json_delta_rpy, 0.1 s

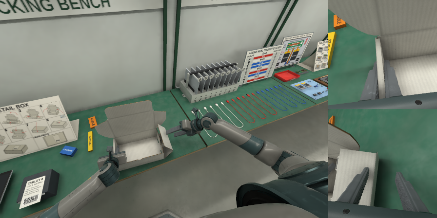R 548 -232 76, 41 57 -72, -8 -76 -65, 60. L 591 109 31, 80 -5 -60, -7 -100 -1, 9. Base. Camera 128 -28 773, 65 -24 -72, -34 -94 0

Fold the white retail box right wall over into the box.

{"right": {"position": {"x": 1.5, "y": 14.0, "z": 3.1}, "rotation": {"roll": 0.4, "pitch": -1.6, "yaw": -1.7}}, "left": {"grip": 0.00}}
